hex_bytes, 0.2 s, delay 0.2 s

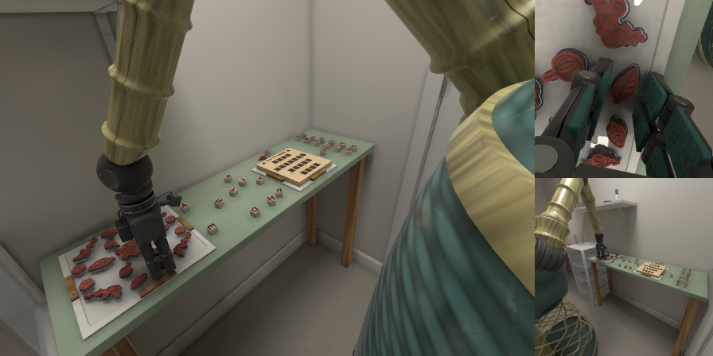R -275 417 377, -3 100 -3, 60 -1 -80, 31. Base. Camera 453, -4 51 86, 100 8 0

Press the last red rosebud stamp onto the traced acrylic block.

8007FB77E800800800BA7800800800
